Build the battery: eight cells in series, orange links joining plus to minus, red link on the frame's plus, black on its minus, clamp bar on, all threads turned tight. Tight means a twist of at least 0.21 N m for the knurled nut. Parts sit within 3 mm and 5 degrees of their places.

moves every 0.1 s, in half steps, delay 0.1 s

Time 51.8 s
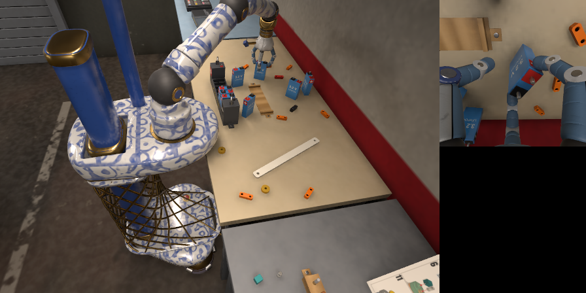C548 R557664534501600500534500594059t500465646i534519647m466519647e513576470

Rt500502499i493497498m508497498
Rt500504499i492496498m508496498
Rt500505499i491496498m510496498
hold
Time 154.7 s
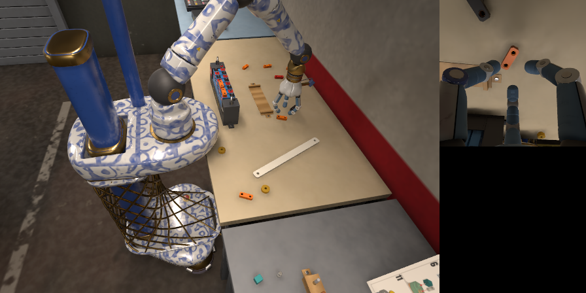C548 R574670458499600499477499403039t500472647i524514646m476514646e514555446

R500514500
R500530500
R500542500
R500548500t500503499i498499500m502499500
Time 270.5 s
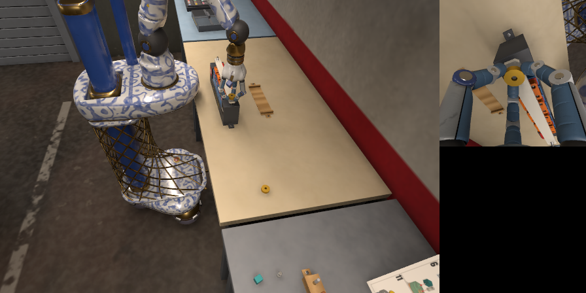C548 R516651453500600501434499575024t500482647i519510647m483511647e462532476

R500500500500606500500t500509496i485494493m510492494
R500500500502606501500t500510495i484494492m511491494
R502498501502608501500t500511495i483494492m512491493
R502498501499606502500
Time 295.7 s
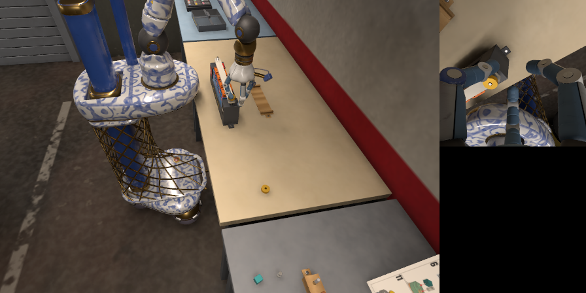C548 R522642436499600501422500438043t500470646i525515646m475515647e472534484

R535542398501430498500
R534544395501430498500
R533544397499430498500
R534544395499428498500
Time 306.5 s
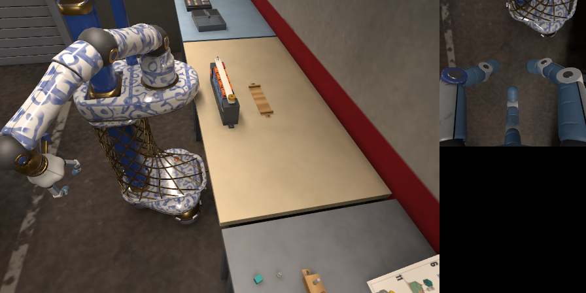C548 R385661363494592538594518472043t500471647i525514646m474515647e422581409

hold
R499500498496512505500t500497500i502501500m498501500
R497500497491526508500t500492500i507504500m494504500
R493498494485546514500t500487500i512507500m489507500
R488498492482564520500t500484500i515509500m486508500
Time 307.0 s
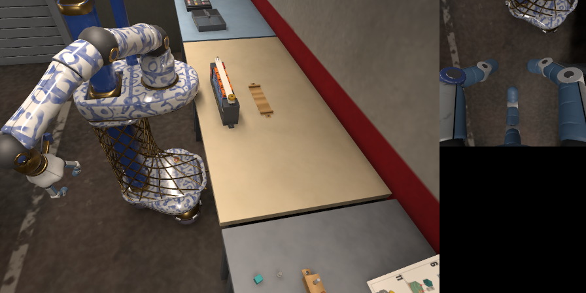C548 R384662362494593535590520462048t500467647i528516647m472516647e423580410

R486500490479578521500t500483500i516509500m484509500
R486500490477584520500t500482500i516509500m484509500
R484498489476586518500t500484500i514508500m486508500
R484498489477586514500
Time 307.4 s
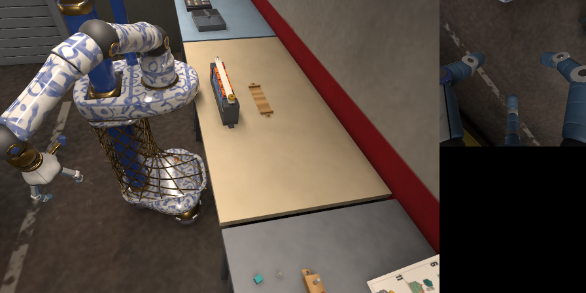C548 R381662360496597523552522418090t500446647i546526647m454526647e424576411

R482498490478588510500m495503499
R483500493479586508500
R485500493480576504500
R487498494482564503500
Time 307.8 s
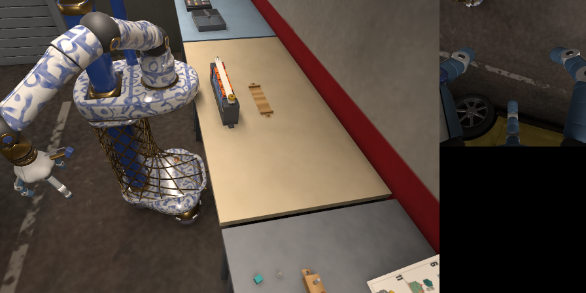C548 R378662357497600509488508401110t500436647i555531647m445532647e426572413

R490498497489544501500
R494498498494528500500
R498500499496514499500
hold
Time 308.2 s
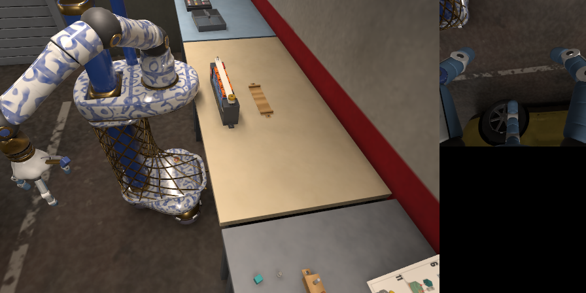C548 R375661356497600500453499412111t500436647i555531647m445532646e426570414

hold
hold
R504500499502488501500
R509502497502474501500
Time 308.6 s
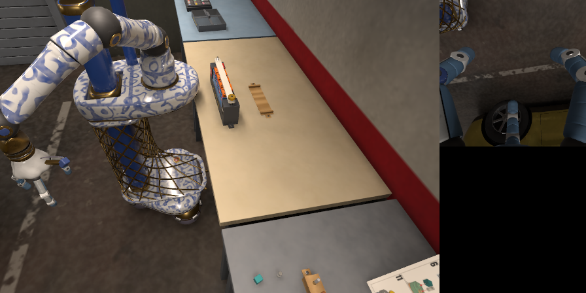C548 R375661356498600499452498412111t500436647i555531647m445532646e426570414

R519506491500452500500
R526508489500434500500
R531508488500422500500
R533510487501414498500
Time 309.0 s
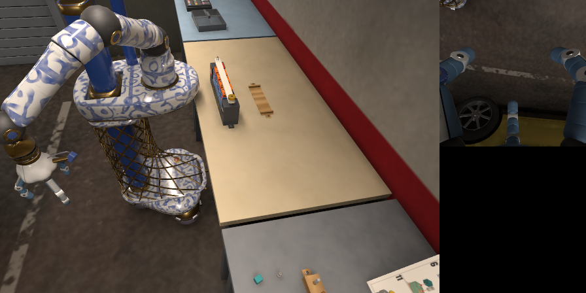C548 R380663354498600499491499400111t500436647i555531647m445532646e426569414

R536510486502412499500
R535510488501410498500
R535510488501410498500
R533510489500410500500
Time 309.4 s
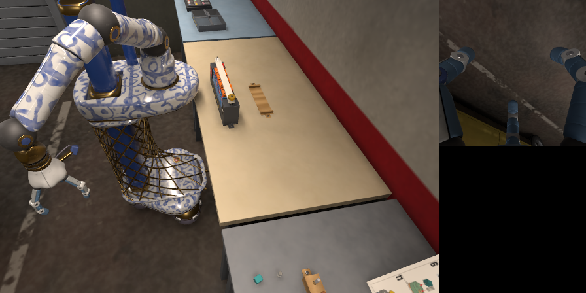C548 R388665351500600500556500417111t500436647i555531647m445532646e425569415

R533512489500412500500
R533514489498412499500
R531516488499412498500
R531518488498412499500
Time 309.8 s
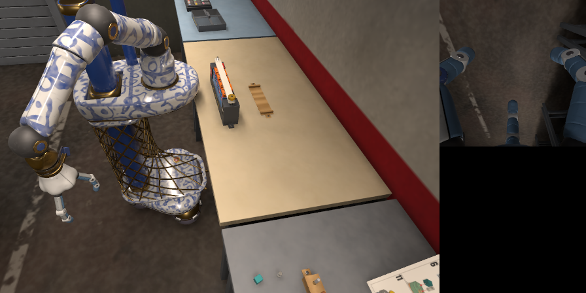C548 R395669348500600500596500472111t500436647i555531647m445532646e424569415

R531524488498414499500
R530530490500416500500
R522536490498430499500
R515538492498450499500
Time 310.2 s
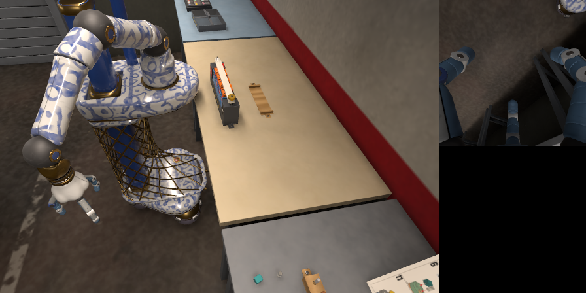C548 R401675346501600500594499535111t500436647i555531647m445532646e422572414

R509532497498470499500
R504524499
R502512501500498500500
R500502500
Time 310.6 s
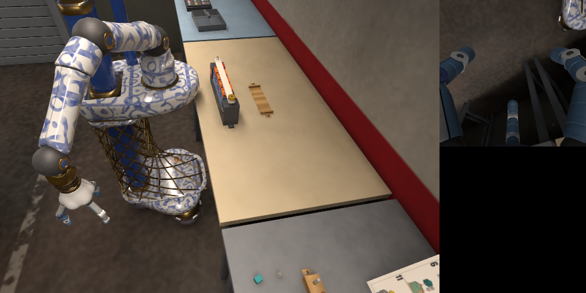C548 R403681345502600500585499552111t500436647i555531647m445532646e420576412

hold
hold
R509490498
R520476496
R536456490498502499500
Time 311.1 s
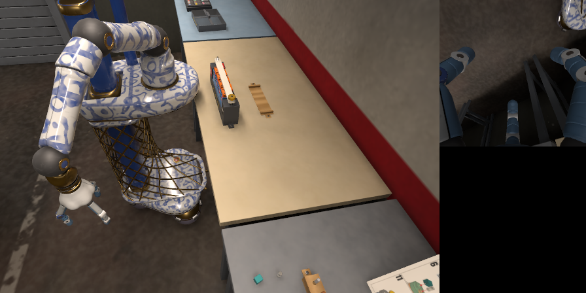C548 R403680345502600500585499552111t500436647i555531647m445532646e420576412

R552438486498506499500
R567422487498506499500
R577416486498506499500
R581416487499508498500
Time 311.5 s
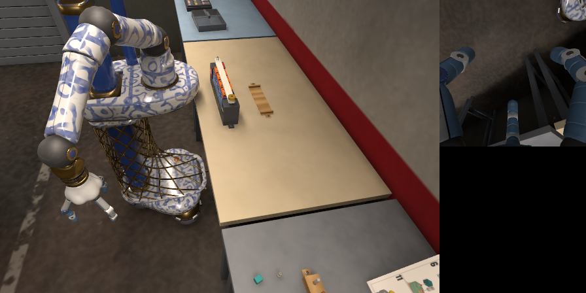C548 R414667342502600498587500549111t500436647i555531647m445532646e427568415

R583418487497508497500
R588418491497506497500
R589422495499508498500
R593424497499508498500
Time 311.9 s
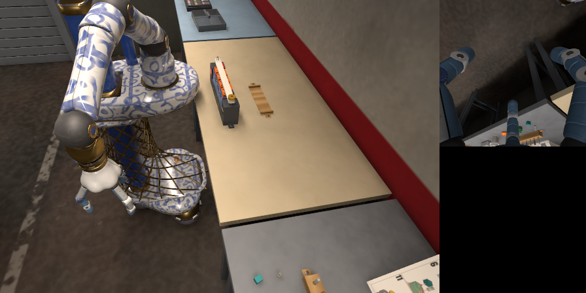C548 R433649339503600495590500544111t500436647i555531647m445532646e436561419

R594428499499508498500
R597434504499508498500
R598436507497508497500
R601440512497508495500
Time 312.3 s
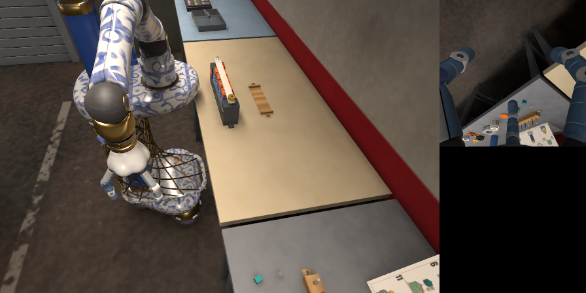C548 R454633339504600494592499538111t500436647i555531647m445532646e446556423

R604444515497508495500
R607452520499508498500
R608458524499510498500
R610462531497510495500
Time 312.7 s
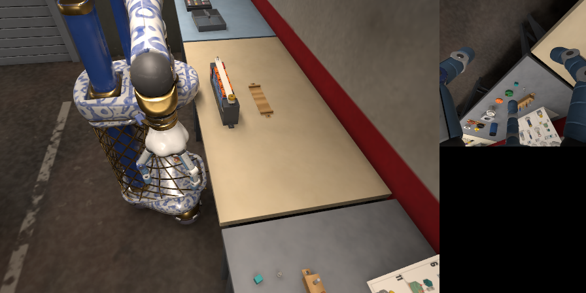C548 R477621342505599491595498532111t500436647i555531647m445532646e455554427

R608468537497510495500
R611476542499510496500
R608484543499508496500
R608490549497508495500
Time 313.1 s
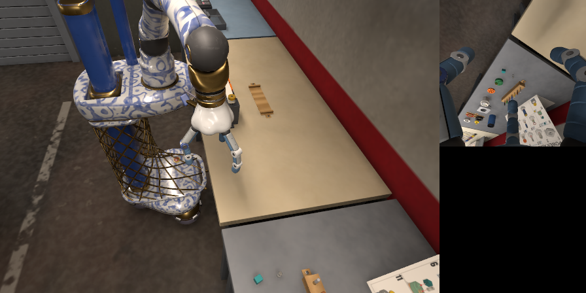C548 R501613350507599489597496524111t500436647i555531647m445532646e465553431

R606496557498510493500
R601500560500510494500
R595500560499508496500
R578500553499508496500
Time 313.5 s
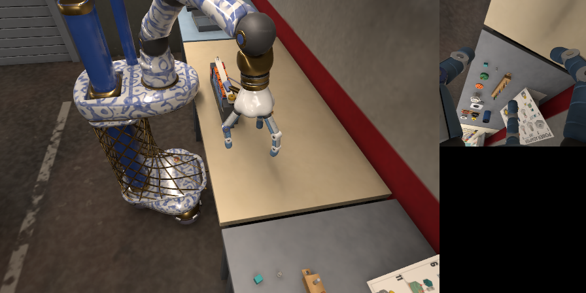C548 R525612361510599487598492517111t500436647i555531647m445532646e474552437

R561498546
R541498531501504498500
R524500518
R510500509
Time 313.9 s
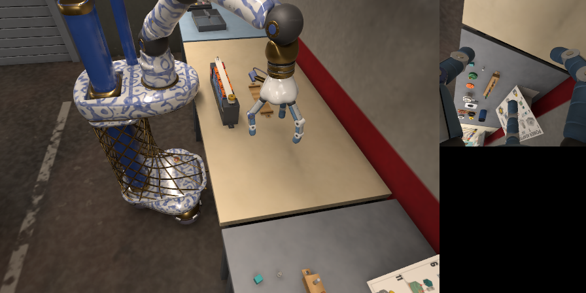C548 R539612371511598485599491512111t500436647i555531647m445532646e480552442

R501500502
hold
hold
R509500511500498500500
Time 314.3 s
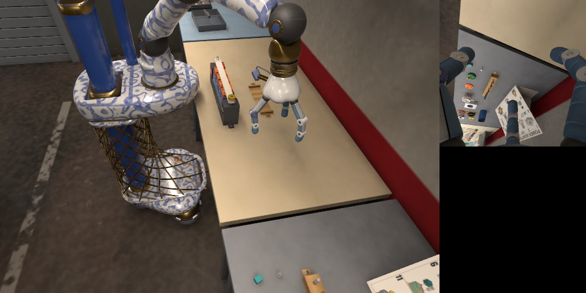C548 R541612372511598486599490512111t500436647i555531647m445532646e480552442

R520500525502494501500
R537500544501488502500
R550502563503482503500
R560502585503478503500
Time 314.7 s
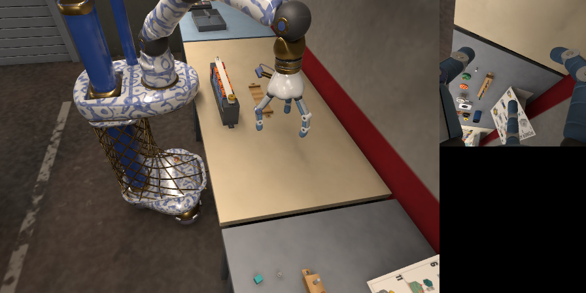C548 R545612377511598487598491517111t500436647i555531647m445532646e482552444

R563502596505476506500
R561500602505476506500
R558502605505474506500
R553502610505474506500
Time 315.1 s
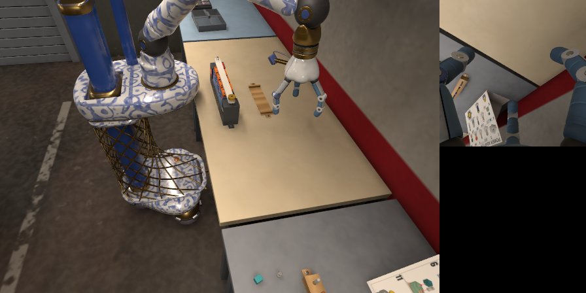C548 R559613398509599491594494534111t500436647i555531647m445532646e487551451

R549502613505474506500
R543502613503474505500
R537502613503474505500
R530502616505474506500
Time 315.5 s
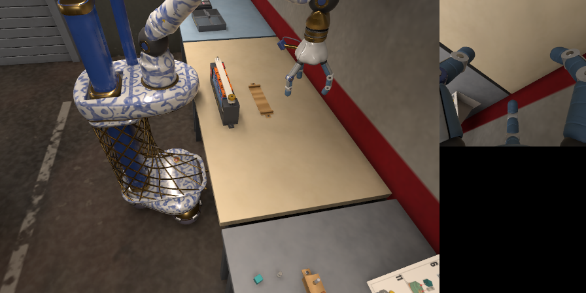C548 R570613422506600495586497552111t500436647i555531647m445532646e492551459

R527502619504474507500
R521502617502474507500
R514502619502472507500
R508502619502472507500
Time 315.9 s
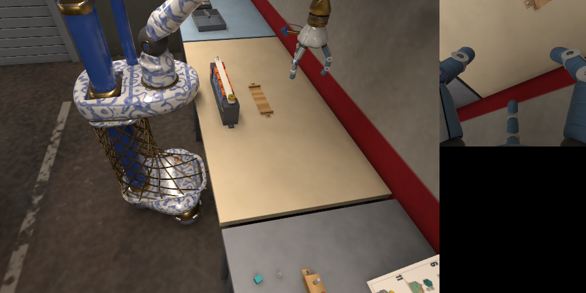C548 R576614448502600498574500568111t500436647i555531647m445532646e495551468

R503502622502472507500
R497502620502474507500
R491502620502474507500
R485502621502472507500
